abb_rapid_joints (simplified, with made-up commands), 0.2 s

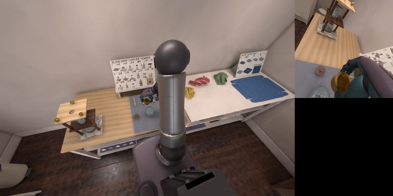R joints 6 31 -15 117 -114 -49 47, 452 -15 262, 0 0 -100, 49 87 0, 45, tips 15 17 124, 24 76 125, 6 77 125, -10 43 56, -22 41 51. Torso joints 822. Base. Camera 13 130 920, 57 -19 -80, -32 -95 0
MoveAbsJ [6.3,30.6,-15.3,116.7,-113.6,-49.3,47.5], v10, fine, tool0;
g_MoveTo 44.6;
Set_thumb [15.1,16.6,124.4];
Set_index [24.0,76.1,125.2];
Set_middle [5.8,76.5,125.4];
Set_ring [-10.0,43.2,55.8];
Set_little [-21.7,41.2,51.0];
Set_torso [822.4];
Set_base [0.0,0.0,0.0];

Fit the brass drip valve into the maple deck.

MoveAbsJ [-2.2,25.5,-13.5,117.1,-116.2,-46.9,56.7], v300, fine, tool0;
g_MoveTo 29.9;
Set_thumb [16.1,31.6,122.2];
Set_index [23.2,68.8,124.1];
Set_middle [6.5,69.4,123.0];
Set_ring [-10.2,43.5,55.5];
Set_little [-21.0,40.4,51.7];
Set_base [-0.1,0.2,0.0];
